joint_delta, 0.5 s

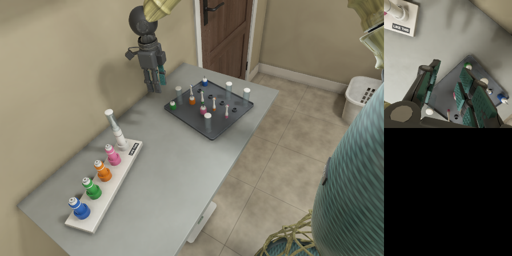R joints 134 22 24 98 -43 -51 22, 783 -207 198, 0 0 -100, 19 -98 0, 39. Torso joints 664. Base. Camera 291 367 724, 37 -59 -72, -88 -46 -7

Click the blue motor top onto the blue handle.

R514587433522453517438500
